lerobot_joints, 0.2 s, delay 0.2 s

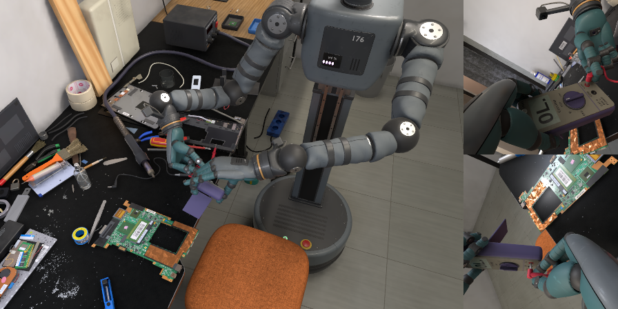R joints 9 22 39 90 67 -100 57, 425 -293 129, 21 96 -16, 61 -26 -75, 0, tips 13 38 125, 17 50 125, 6 45 65, -10 42 57, -22 41 52. L joints 68 0 -81 64 82 -20 -39, 518 -233 175, 41 -43 -81, -3 88 -48, 58, tips 18 -12 127, 25 -90 128, 2 -79 130, -13 -77 121, -34 -111 98. Torso joints 711. Camera 1020 -11 907, -64 -21 -74, -32 95 1
{"right_j1.pos": 9.3, "right_j2.pos": 21.7, "right_j3.pos": 38.5, "right_j4.pos": 90.0, "right_j5.pos": 67.0, "right_j6.pos": -99.7, "right_j7.pos": 56.6, "right_grip.pos": 0, "right_thumb_x.pos": 12.6, "right_thumb_y.pos": 38.0, "right_thumb_z.pos": 124.6, "right_index_x.pos": 16.9, "right_index_y.pos": 50.2, "right_index_z.pos": 125.3, "right_middle_x.pos": 6.1, "right_middle_y.pos": 44.6, "right_middle_z.pos": 64.9, "right_ring_x.pos": -10.4, "right_ring_y.pos": 42.1, "right_ring_z.pos": 57.4, "right_little_x.pos": -22.1, "right_little_y.pos": 41.4, "right_little_z.pos": 52.2, "left_j1.pos": 68.4, "left_j2.pos": -0.2, "left_j3.pos": -80.9, "left_j4.pos": 63.9, "left_j5.pos": 82.4, "left_j6.pos": -19.9, "left_j7.pos": -38.9, "left_grip.pos": 60, "left_thumb_x.pos": 18.5, "left_thumb_y.pos": -11.9, "left_thumb_z.pos": 127.4, "left_index_x.pos": 25.0, "left_index_y.pos": -89.9, "left_index_z.pos": 127.6, "left_middle_x.pos": 1.6, "left_middle_y.pos": -79.2, "left_middle_z.pos": 129.6, "left_ring_x.pos": -12.9, "left_ring_y.pos": -76.7, "left_ring_z.pos": 120.8, "left_little_x.pos": -33.7, "left_little_y.pos": -110.9, "left_little_z.pos": 97.9, "t1.pos": 710.6}

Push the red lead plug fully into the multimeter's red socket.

{"right_j1.pos": 9.2, "right_j2.pos": 21.0, "right_j3.pos": 38.3, "right_j4.pos": 90.0, "right_j5.pos": 66.0, "right_j6.pos": -97.9, "right_j7.pos": 56.0, "right_grip.pos": 0, "right_thumb_x.pos": 16.0, "right_thumb_y.pos": 55.4, "right_thumb_z.pos": 118.8, "right_index_x.pos": 19.2, "right_index_y.pos": 36.4, "right_index_z.pos": 119.8, "right_middle_x.pos": 6.1, "right_middle_y.pos": 44.6, "right_middle_z.pos": 62.7, "right_ring_x.pos": -10.4, "right_ring_y.pos": 43.1, "right_ring_z.pos": 56.4, "right_little_x.pos": -21.1, "right_little_y.pos": 41.4, "right_little_z.pos": 51.2, "left_j1.pos": 68.4, "left_j2.pos": -0.1, "left_j3.pos": -80.8, "left_j4.pos": 64.0, "left_j5.pos": 82.9, "left_j6.pos": -20.1, "left_j7.pos": -39.3, "left_grip.pos": 44, "left_thumb_x.pos": 18.2, "left_thumb_y.pos": -46.3, "left_thumb_z.pos": 122.8, "left_index_x.pos": 25.5, "left_index_y.pos": -78.3, "left_index_z.pos": 128.0, "left_middle_x.pos": 2.5, "left_middle_y.pos": -70.2, "left_middle_z.pos": 128.3, "left_ring_x.pos": -12.4, "left_ring_y.pos": -67.4, "left_ring_z.pos": 119.5, "left_little_x.pos": -34.0, "left_little_y.pos": -112.0, "left_little_z.pos": 96.8, "t1.pos": 710.6}
